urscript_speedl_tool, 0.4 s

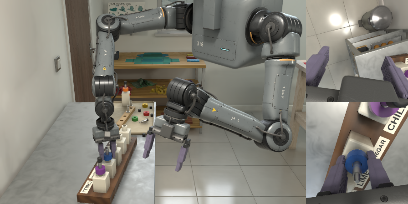R -187 654 1104, -1 100 0, -92 0 -39, 36. L 23 498 809, -27 94 -20, -89 -17 42, 94. Camera 1640, 0 36 93, 100 1 0

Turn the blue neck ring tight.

speedl(in_tool([0.000, 0.000, 0.008, 0.01, -0.01, 1.29]), a=5) # right
rq_move(255) # right
speedl(in_tool([0.000, 0.000, 0.000, 0.00, 0.00, 0.00]), a=5) # left
rq_move(0) # left
